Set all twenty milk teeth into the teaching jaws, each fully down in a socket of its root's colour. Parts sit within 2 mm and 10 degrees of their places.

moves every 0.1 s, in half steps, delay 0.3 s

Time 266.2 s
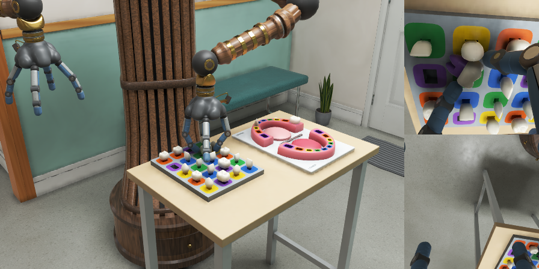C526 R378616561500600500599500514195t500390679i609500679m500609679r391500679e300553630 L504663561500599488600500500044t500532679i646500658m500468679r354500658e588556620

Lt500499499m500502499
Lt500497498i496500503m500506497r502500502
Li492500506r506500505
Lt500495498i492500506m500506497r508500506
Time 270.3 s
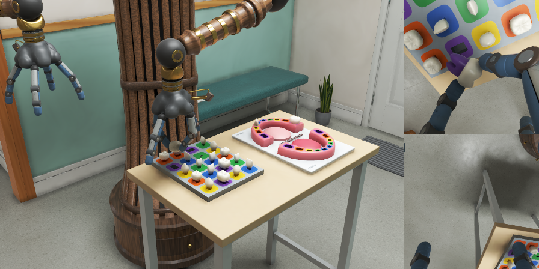C526 R378616561500600500599500514195t500390679i609500679m500609679r391500679e300553630 L477647530500600501582501442033t500526679i627500672m500473679r372500671e550546595

L495522491500518498500
L502510500
hold
hold
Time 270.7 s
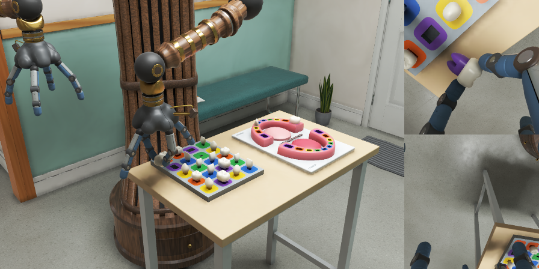C526 R377616561500600500599500514195t500390679i609500679m500609679r391500679e300553630 L469653522504600504566500425033t500526679i627500672m500474679r372500671e535551592

L502498504498500500500
hold
L502498502
L502508502e484504498
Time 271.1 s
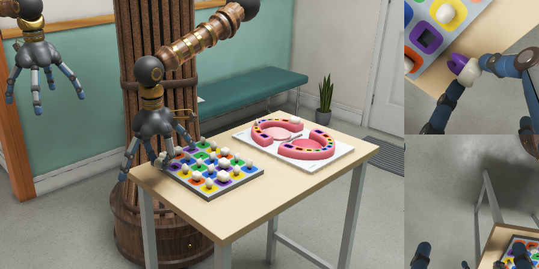C526 R378616561500600500599500514195t500390679i609500679m500609679r391500679e300553630 L469654522504600504565500424033t500526679i627500672m500474679r372500671e536551592

L502524502e478514499
L502538502e476524501
L500548502
L500544502
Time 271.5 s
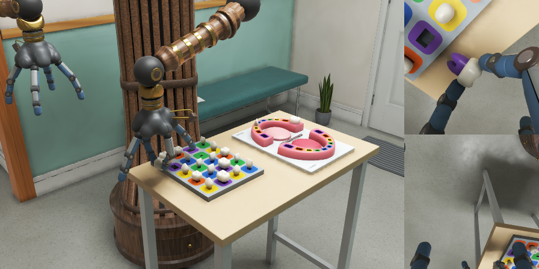C526 R378616561500600500599500514195t500390679i609500679m500609679r391500679e300553630 L469655521504600503565500424033t500526679i627500672m500474679r372500671e534552592

L502532504
L507516507
L512504513
L514498512
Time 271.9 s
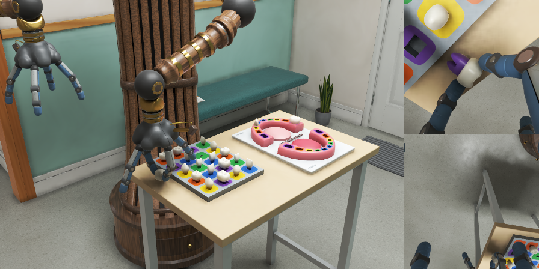C526 R378616561500600500599500514195t500390679i609500679m500609679r391500679e300553630 L469665521504600504565500424033t500526679i627500672m500474679r372500671e531557593

L509496509
L505492507
L505484505498500502500
L507482507
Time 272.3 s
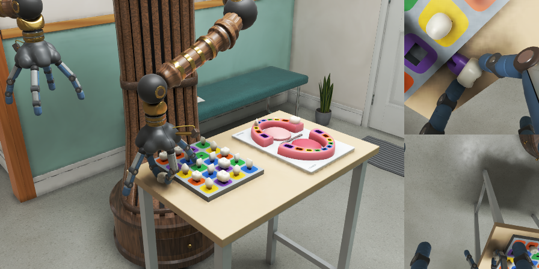C526 R378616561500600500599500514195t500390679i609500679m500609679r391500679e300553630 L471667523504600503565500424033t500526679i627500672m500474678r372500671e534558594

L509484507496500502500
L509486509497500504500e518492502
L511486509499500504500
L509488509498500502500
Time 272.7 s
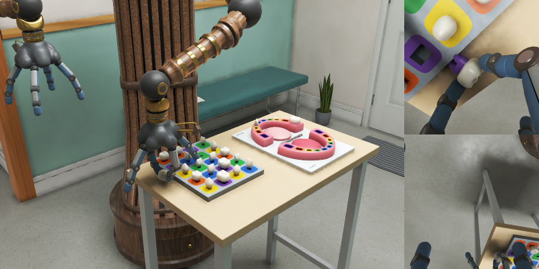C526 R377616561500600500599500514195t500390679i609500679m500609679r391500679e300553630 L472664524503600502565500424033t500526679i627500672m499474678r372500671e538557594

L507490509
L509490509
L509490509
L509492511
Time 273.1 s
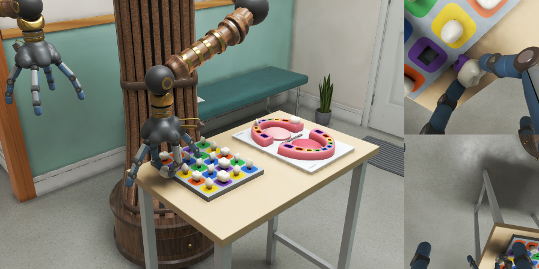C526 R378616561500600500599500514195t500390679i609500679m500609679r391500679e300553630 L473662525500600500565499424033t500526679i627500672m499474678r372500671e543554595

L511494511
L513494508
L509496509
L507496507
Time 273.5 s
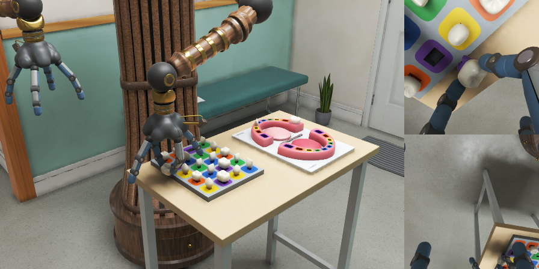C526 R378616561500600500599500514195t500390679i609500679m500609679r391500679e300553630 L475660527500600500565499424033t500526678i627500672m499474678r372500671e546553595

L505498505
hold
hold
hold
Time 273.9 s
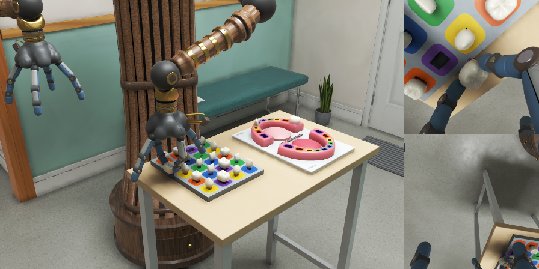C526 R378616561500600500599500514195t500390679i609500679m500609679r391500679e300553630 L477660528500600500565500424033t500526678i627500672m499474678r372500671e549553596

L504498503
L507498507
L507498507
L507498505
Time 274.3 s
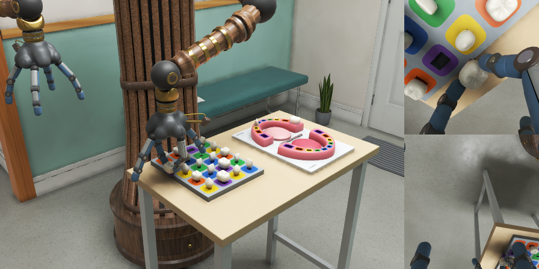C526 R378616561500600500599500514195t500390679i609500679m500609679r391500679e300553630 L477660528500600500565500424033t500526678i627500672m499474678r372500671e549553596

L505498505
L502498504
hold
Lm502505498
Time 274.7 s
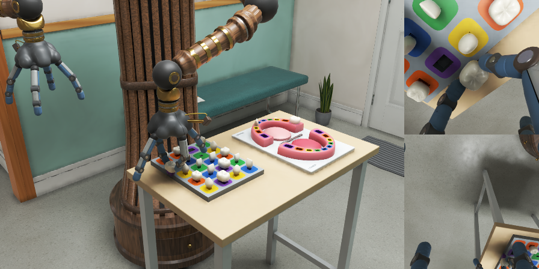C526 R378616561500600500599500514195t500390679i609500679m500609679r391500679e300553630 L478660529500600500565500424033t500526678i627500672m499474678r372500671e550553597

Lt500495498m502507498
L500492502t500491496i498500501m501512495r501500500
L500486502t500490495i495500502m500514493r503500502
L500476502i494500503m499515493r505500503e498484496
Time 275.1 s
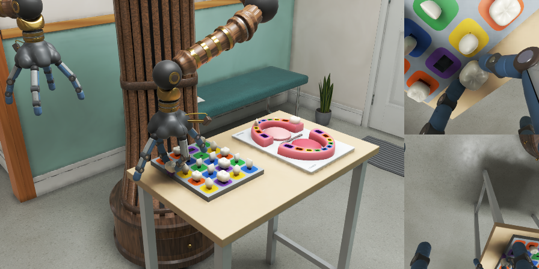C526 R378616561500600500599500514195t500390679i609500679m500609679r391500679e300553630 L478660529500600500565500424033t500526678i627500672m501474679r372500671e550553596

L502464502i493500503r506500503
L508444503i494500503r504500502
L517432510500500500500r503500501
L547436518498498498500r504500502e546460510
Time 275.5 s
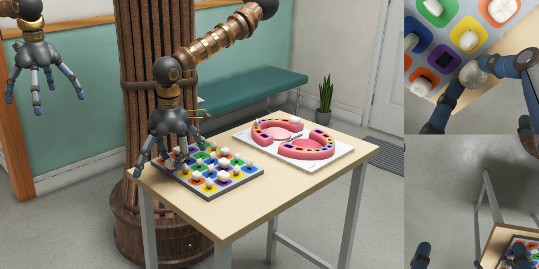C526 R378616561500600500599500514195t500390679i609500679m500609679r391500679e300553630 L478656529501600500565499424031t500525678i622500674m500474679r376500673e551551596

L574452527496498497500e565464522
L591470531496498497500i499500501r504500502e574472531
L595486534498500496500e573484537
L595496536498500496500e569490540
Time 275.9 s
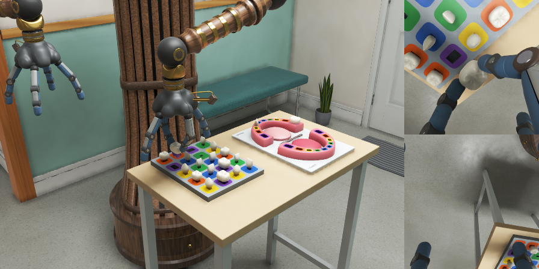C526 R378616561500600500599500514195t500390679i609500679m500609679r391500679e300553630 L487642532502600497566496425031t500525678i616500677m500474679r382500676e563541599

L595498534498498496500e568486542
L595500534498498496500e566488546
L595500534498498496500e560490545
L595498534498498496500e561488551
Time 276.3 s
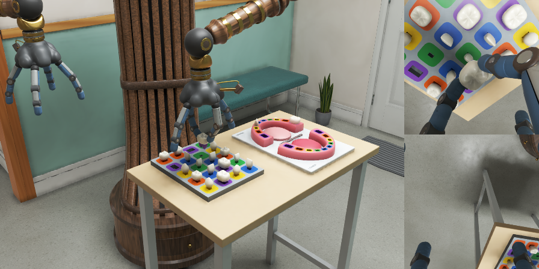C526 R378616561500600500599500514195t500390679i609500679m500609679r391500679e300553630 L508640540505600494566492425031t500525678i616500677m500474679r384500677e580537609

L597498536498498496500e557488551
L597498536498500496500e555490556
L593502537498500496500e554492558
L593500535498498496500e547486555
